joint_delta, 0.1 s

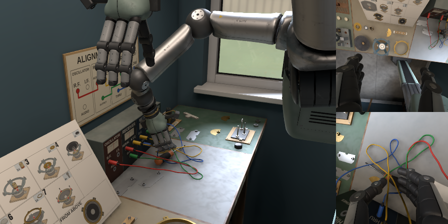R joints 97 7 -137 72 -74 28 44, 519 -206 82, -30 -32 -90, -30 93 -23, 24, tips 0 -20 144, 23 21 146, 0 21 146, -23 21 146. L joints -10 142 40 118 -78 54 -122, 402 273 494, 0 0 -100, 0 -100 0, 126, tips 0 76 145, 23 -74 147, 0 -74 147, -23 -74 147. Torso joints 841. Base. Camera 139 767 622, 34 -87 -37, -93 -36 0

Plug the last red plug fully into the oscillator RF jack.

R482486487457506506480503t500498500i500500501m500500501r500500501 L500500499500500500499500 B500500500
